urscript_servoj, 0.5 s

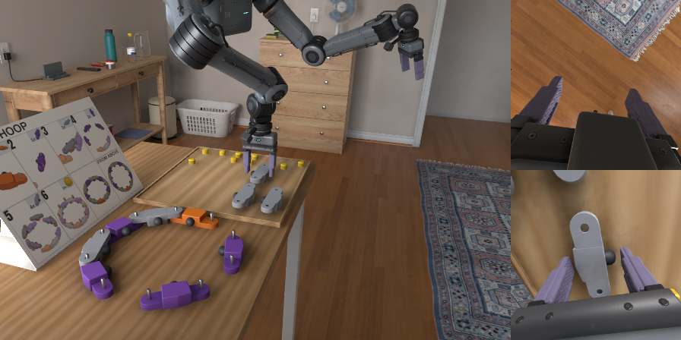R joints 61 52 -106 118 -61 -33 52, 286 -236 38, 0 0 -100, -99 -13 0, 68. L joints 39 17 -14 83 17 -108 22, 639 354 280, 21 28 -94, 57 -81 -11, 94. Torso joints 521. Base. Camera 762 -1338 561, -37 84 -40, 91 41 2
servoj([1.0562, 0.9137, -1.8434, 2.0523, -1.0704, -0.5823, 0.8990]) # right
rq_move(70) # right
servoj([0.6819, 0.2943, -0.2514, 1.4445, 0.2965, -1.8898, 0.3756]) # left
rq_move(0) # left
set_torso([0.521])
set_base([0.000, 0.000, 0.0000])

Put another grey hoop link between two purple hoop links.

servoj([1.0343, 0.9052, -1.8487, 2.0224, -1.0365, -0.5918, 0.8678]) # right
rq_move(179) # right
